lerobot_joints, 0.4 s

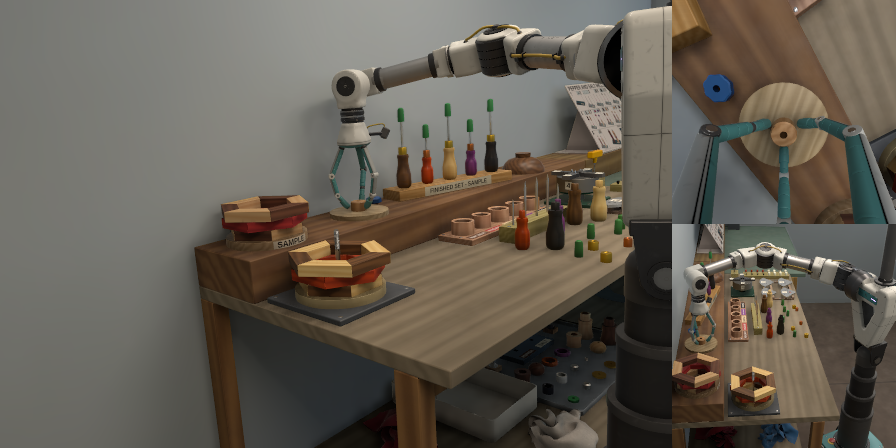R joints 105 48 -118 55 -73 80 88, 656 -418 121, 0 0 -100, -10 99 0, 45, tips 0 -29 200, 25 15 200, -24 14 200. Torso joints 378. Base. Camera 78 956 403, 41 -88 -22, -91 -41 -7
{"j1.pos": 104.6, "j2.pos": 47.9, "j3.pos": -118.1, "j4.pos": 55.1, "j5.pos": -72.6, "j6.pos": 80.1, "j7.pos": 87.7, "grip.pos": 26, "thumb_x.pos": 0.0, "thumb_y.pos": -29.3, "thumb_z.pos": 199.6, "index_x.pos": 25.5, "index_y.pos": 14.6, "index_z.pos": 199.6, "middle_x.pos": -24.4, "middle_y.pos": 14.1, "middle_z.pos": 199.6, "t1.pos": 378.5, "forward.pos": 0.0, "left.pos": 0.0, "turn_left.pos": 0.0}

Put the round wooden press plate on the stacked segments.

{"j1.pos": 104.6, "j2.pos": 47.9, "j3.pos": -118.1, "j4.pos": 55.1, "j5.pos": -72.6, "j6.pos": 80.1, "j7.pos": 87.7, "grip.pos": 11, "thumb_x.pos": 0.0, "thumb_y.pos": -13.8, "thumb_z.pos": 196.0, "index_x.pos": 7.4, "index_y.pos": 4.3, "index_z.pos": 194.5, "middle_x.pos": -5.3, "middle_y.pos": 3.5, "middle_z.pos": 194.2, "t1.pos": 378.5, "forward.pos": -0.1, "left.pos": 0.1, "turn_left.pos": 0.0}
